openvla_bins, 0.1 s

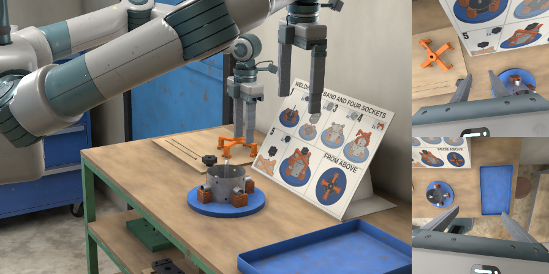R 197 -81 1459, 0 95 32, 35 30 -89, 128. L 109 -2 1978, -1 95 31, 46 28 -84, 50. Camera 751, 0 -95 -32

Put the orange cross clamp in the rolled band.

128 128 128 128 128 128 255 127 123 145 128 128 128 101
